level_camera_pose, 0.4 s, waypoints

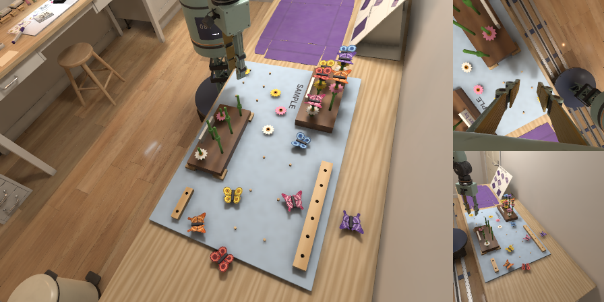R -56 597 736, -1 100 -2, -46 2 89, 52. Base. Camera 1531, -13 83 54, 99 15 0
R486649434499600498454502589052 B500500500

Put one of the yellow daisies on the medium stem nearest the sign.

R492658454500600499432500573052
